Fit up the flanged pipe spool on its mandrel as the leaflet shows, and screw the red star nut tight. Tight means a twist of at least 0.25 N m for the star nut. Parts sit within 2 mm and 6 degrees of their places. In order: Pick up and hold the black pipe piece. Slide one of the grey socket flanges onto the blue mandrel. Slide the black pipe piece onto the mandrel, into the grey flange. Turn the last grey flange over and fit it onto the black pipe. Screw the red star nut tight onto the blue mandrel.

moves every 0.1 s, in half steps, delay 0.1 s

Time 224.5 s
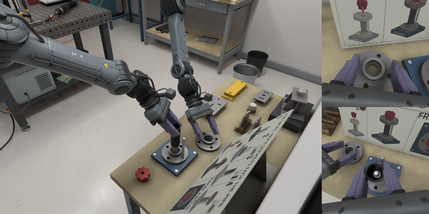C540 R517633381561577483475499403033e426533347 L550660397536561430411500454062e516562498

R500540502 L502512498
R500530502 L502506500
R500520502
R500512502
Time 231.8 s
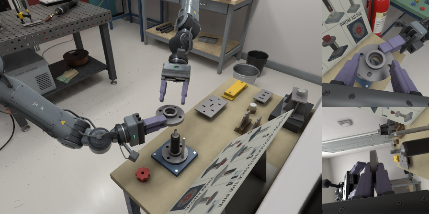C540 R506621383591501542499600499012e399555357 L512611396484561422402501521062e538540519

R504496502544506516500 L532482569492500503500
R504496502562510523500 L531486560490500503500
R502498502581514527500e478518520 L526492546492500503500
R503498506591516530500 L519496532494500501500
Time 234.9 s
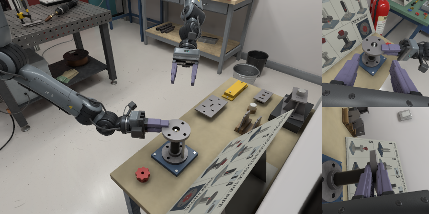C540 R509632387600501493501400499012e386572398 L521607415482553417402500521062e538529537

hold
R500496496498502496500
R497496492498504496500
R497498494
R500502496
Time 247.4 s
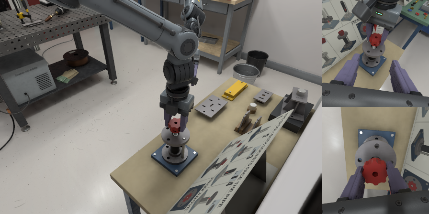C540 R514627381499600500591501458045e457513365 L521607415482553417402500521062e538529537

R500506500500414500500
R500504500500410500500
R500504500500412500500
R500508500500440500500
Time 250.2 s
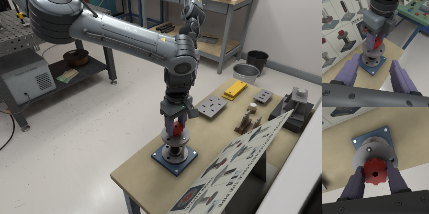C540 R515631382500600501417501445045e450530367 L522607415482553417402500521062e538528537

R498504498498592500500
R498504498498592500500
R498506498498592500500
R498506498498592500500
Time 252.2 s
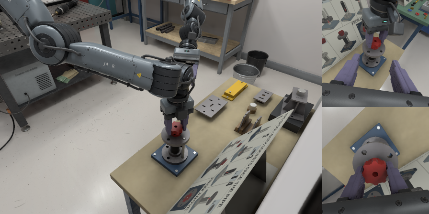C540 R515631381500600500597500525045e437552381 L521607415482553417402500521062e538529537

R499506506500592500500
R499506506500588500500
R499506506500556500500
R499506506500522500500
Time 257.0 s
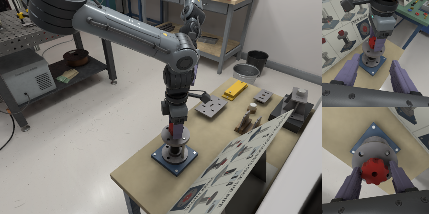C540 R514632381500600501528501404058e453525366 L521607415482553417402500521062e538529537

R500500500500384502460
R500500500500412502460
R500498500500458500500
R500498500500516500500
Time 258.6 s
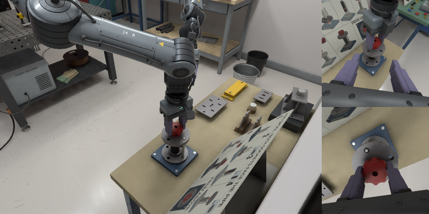C540 R515632382500600501409501459045e448534368 L521607416482553417402500521062e538529537

R497502494498616500500
R495502494498616502500
R496502496498618502500
R496502496498618502500
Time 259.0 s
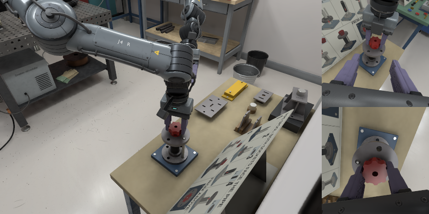C540 R515632382501600501411501545045e445539370 L522607416482553417402500521062e538529537

R494502497498616502500
R494502499498616502500
R492502499498616502500e493516517
R492502501498616502500e493516517
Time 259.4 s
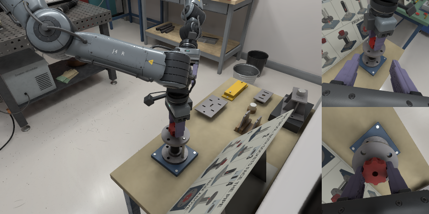C540 R515632381501600500480500598045e442545373 L522606415482553417402500521062e538529537

R492502501500614502500e490522521
R492502503500616502500e488526527
R494502505500616502500
R494502505500616502500
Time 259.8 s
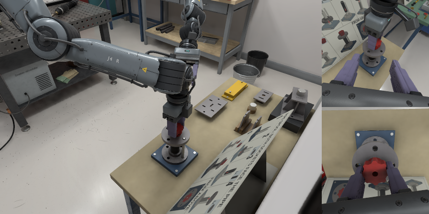C540 R515632381501600499564500576045e439549377 L522606415482553417402500521062e538528537

R495502506500616502500
R497502506502616502500
R499502508502616500500
R499502508500588500513
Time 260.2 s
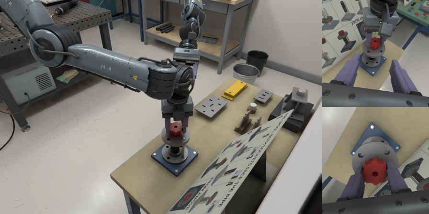C540 R515632380500600499600500497045e434556385 L521606415482553417402500521062e538528537

R499502508502542500500
hold
hold
hold
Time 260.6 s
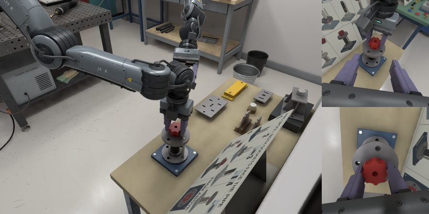C540 R514632380500600499590500457045e432559389 L522606415482553417402500521062e538528537

hold
hold
R502498500
hold
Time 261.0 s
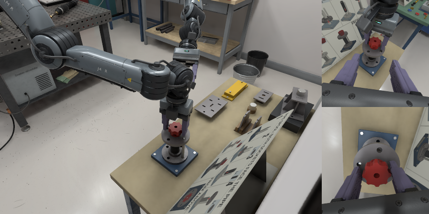C540 R514632381500600500591500458058e432559389 L521607415482553417402500521062e538528537

hold
hold
hold
R502500502
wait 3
R500500500500450500500
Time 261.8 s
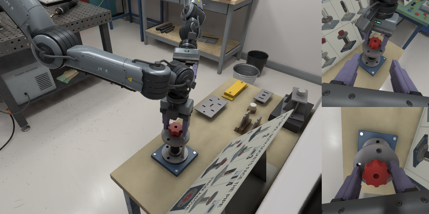C540 R515632382500600500591500458058e432559389 L521607415482553417402500521062e538528537

R500500500500400500500
R502498496500384500500
R500500498500384502500
R498500500500386502500
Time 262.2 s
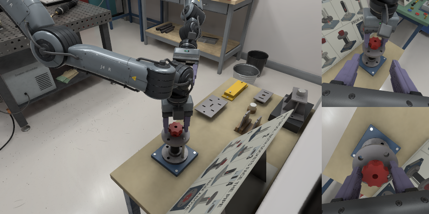C540 R515632382500600500599500517058e435555384 L521607415482553417402500521062e538528537

R500500500502386500500
R498500498502384500500
R500498498500384502500
R500498500500384502500
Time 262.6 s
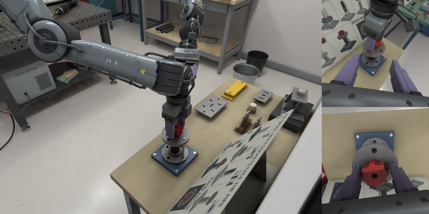C540 R515632382500600500548500588058e439549377 L521607415482553417402500521062e538528537

R500500500500384500500
R498500498500384500500
R500500500502384502500
R502498500502384502500
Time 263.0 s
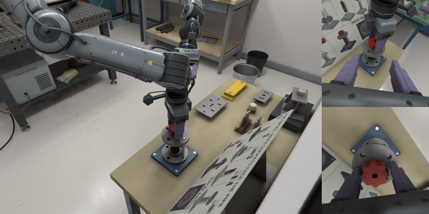C540 R514632381501600499462501592058e442544373 L521607415482553417402500521062e538528537

R502498500500386500500
R500500500500384500500
R500500500500384500500
R500500500502384500500
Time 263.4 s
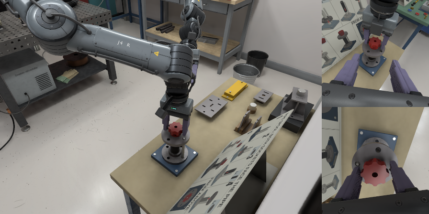C540 R515632382500600500404500528058e446539370 L521607415482553417402500521062e538528537

R500500498502384502500
R500500498500384500500
R502498500500384500500
R500500500500384500500
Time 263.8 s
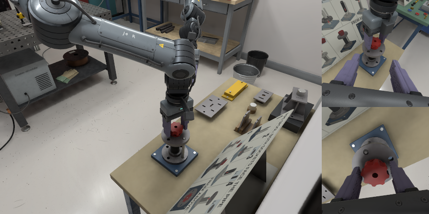C540 R515632382500600500418500442058e448533368 L521607415482553417402500521062e538528537

R502500500502384500500
R498500500500384502500
R500498500500384500500
R500498500502384500500
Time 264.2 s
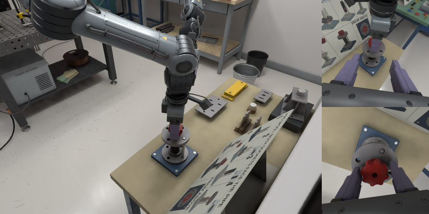C540 R515632381500600500494500400058e452528367 L521607415482553417402500521062e538528537

R500500498500384500460
R500500500500384500460
R500500502500392502460
R500498500500434502500
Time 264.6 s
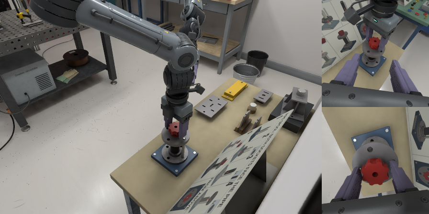C540 R515632382500600500574500433058e455522367 L521607415482553417402500521062e538528537

R500498500500486500460
R500500500500546500490
R500500500500594500490
R500500500500614498490
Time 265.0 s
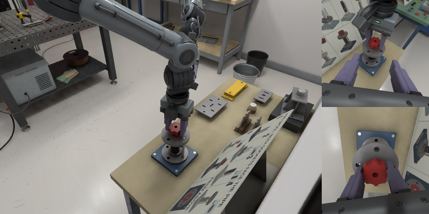C540 R515632382499600500583500444045e456521368 L521607415482553417402500521062e538528537

R500500500500618498500
R500500500500618498500
R500500500500616498500
R500500500498616498500
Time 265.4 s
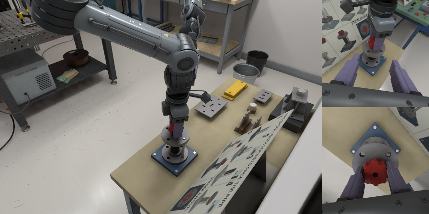C540 R515632382500600501509501400045e452527367 L521607415482553417402500521062e538528537

R500500500498618500500
R500500500498618500500
R500500500498616500500
R500500500498616500500
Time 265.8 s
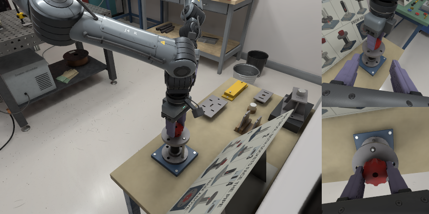C540 R515632382500600501428501431045e449533368 L521607415482553417402500521062e538528537

R500500500498616500500
R498500500498616500500
R498500500498616500500
R498500500500616500500
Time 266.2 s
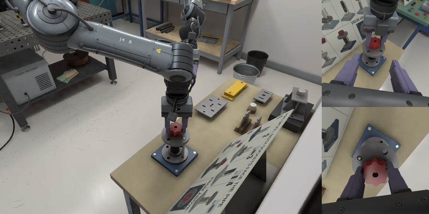C540 R515632382501600500401501513045e446538370 L521607415482553417402500521062e538528537

R498500500500618500500
R498500502500616500500
R498500502498616500500
R498500502498616500500
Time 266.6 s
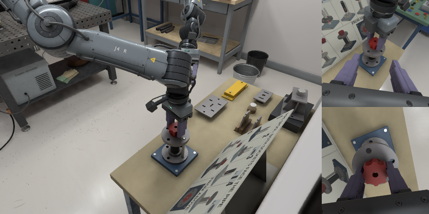C540 R515632381500600500449500586045e443543373 L522606415482553417402500521062e538528537

R498500502498616500500e489520515
R498500502498616500500
R498500502498616500500
R498500504498616500500
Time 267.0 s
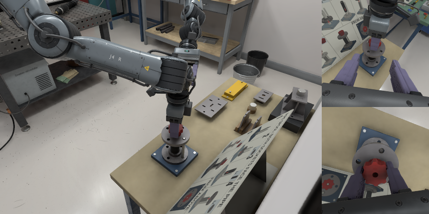C540 R515632381500600500535500594045e440548376 L522607415482553417402500521062e538529537

R500500504498616500500
R500500504498616500500
R500500504498616500500
R501500506498616500500
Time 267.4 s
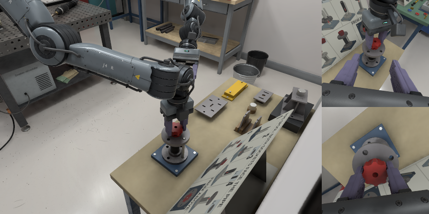C540 R515632381500600500595500531045e436554383 L521607415482553417402500521062e538528537

R501500506500608500513e481524534
R501500506500566500500
R501500506500522500500
hold
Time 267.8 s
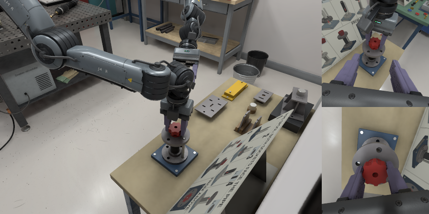C540 R515632381500600500591500459045e432559389 L521607415482553417402500521062e538529537

hold
hold
hold
hold
R500500500500450500500
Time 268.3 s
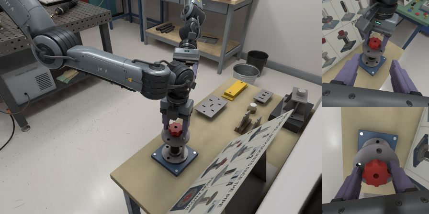C540 R515632382500600500591500458058e432559390 L521607415482553417402500521062e538529537

R500500500500400500500
R502498496500384500500
R500500498500384502500e527466460
R498500498500386502500
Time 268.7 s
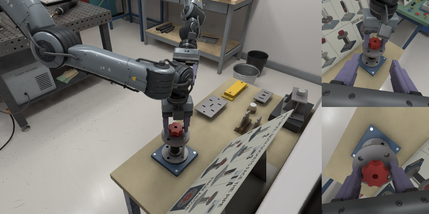C540 R515632382500600500599500517058e435556385 L521607415482553417402500521062e538529537

R500500498502386502500
R500500500502384502500
R500498500502384500500
R500500500502384500500
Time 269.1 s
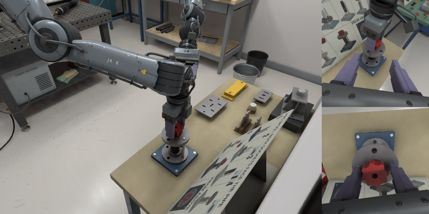C540 R515632382500600499548501587058e440549378 L521607415482553417402500521062e538529537

R500500498500384500500
R500500498500384500500
R500500500500384502500
R500498500500384502500
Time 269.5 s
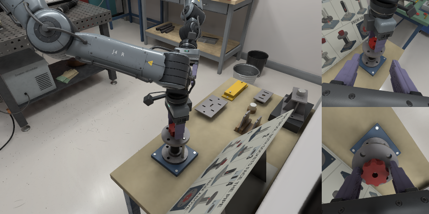C540 R515632381501600500462501592058e443544373 L521607415482553417402500521062e538529537

R500498500502384500500
R500500500502384500500
R500500500500386500500
R500498500500384500500
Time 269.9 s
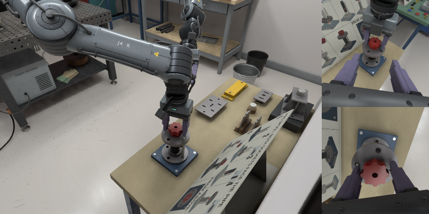C540 R515632381500600500404500528058e446539370 L521607415482553417402500521062e538529537

R500500500500384500500
R500500498500384500500
R500500500500384502500
R502498500500384502500
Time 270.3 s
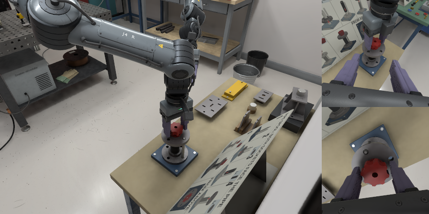C540 R515632382501600500418500442058e448534368 L521607415482553417402500521062e538529537

R502498500502384500500
R500500500502384500500e515468493
R498500498500384500500
R500498500500384500500
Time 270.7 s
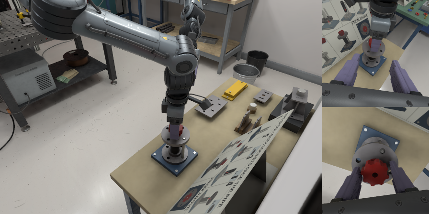C540 R515633382500600500494500400058e452527367 L521607415482553417402500521062e538529537

R500500500500386502460
R502500500500386502460
R502498500502392500460
R500498498502432500500
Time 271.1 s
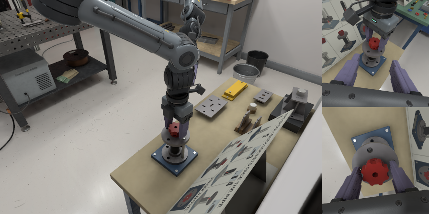C540 R515632382499600500574500432058e456521368 L521607415482553417402500521062e538529537

R500500500500478500460
R500500498500498500490
R500500498500500500490
R500500498500502500490
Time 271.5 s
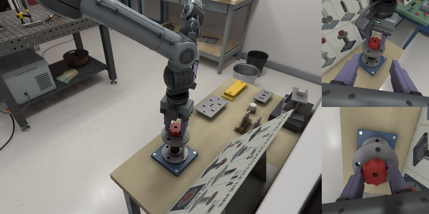C540 R515632382500600500591500458046e457518367 L521607415482553417402500521062e538529537

hold
hold
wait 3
R500500500500550500500
R500500500500598500500
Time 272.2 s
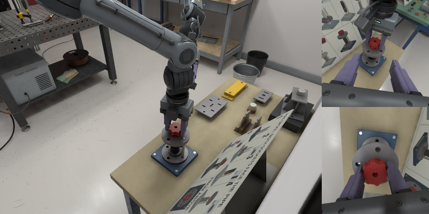C540 R515632382500600500590500457046e457519367 L521607415482553417402500521062e538529537

R500500500500614500500
R500500500500616500500
R500500500498616500500
R500500500498616500500
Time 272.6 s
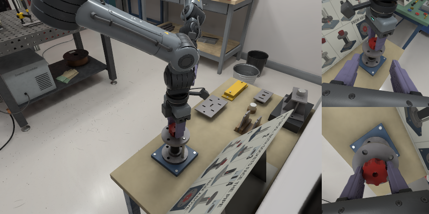C540 R515632382500600501530501405046e454525367 L521607415482553417402500521062e538529537

R500502500498616500500
R500502500500616498500
R500502500500616498500
R500502500500616500500
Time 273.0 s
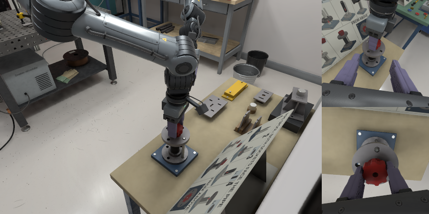C540 R515632382500600500445500417046e450530367 L521607415482553417402500521062e538529537

R498502500500618500500
R498502500500618500500
R498502500500616500500
R498502502500614500500
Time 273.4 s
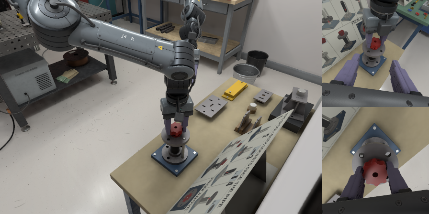C540 R515632381500600500400501492045e447536369 L522607415482553417402500521062e538529537

R498502502498616500500
R500502502500616500500
R500502502500616500500
R500502502498616500500
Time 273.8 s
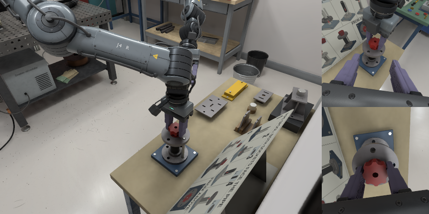C540 R515632381500600500431500572045e444541372 L521607415482553417402500521062e538529537

R500502502498616500500
R500502502498616500500
R500502502498616500500
R500502502498614500500
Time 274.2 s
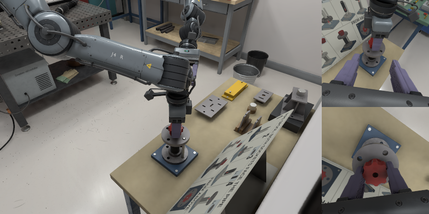C540 R515632381500600500514500599045e441546375 L521607415482553417402500521062e538529537

R500502502498598500500
R500502502498580500500
R500502502498572500500
R500502504498570500500
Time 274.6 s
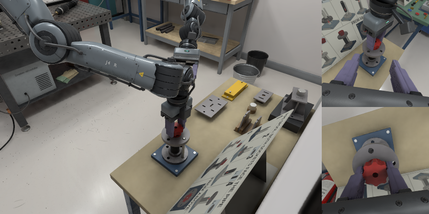C540 R515632381500600500578500563045e438552380 L521607415482553417402500521062e538529537

R500502504498570500500
R500502504500570500500e488516519
R500502504500572500500
R500502504500572500500
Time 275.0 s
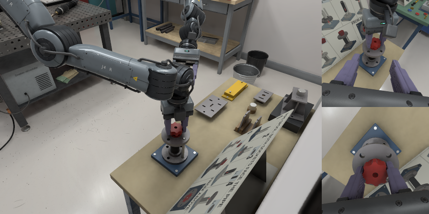C540 R515633381500600500599500514045e435556384 L522607415482553417402500521062e538529537

R500502504498574500500
R500500502500476500500
hold
hold
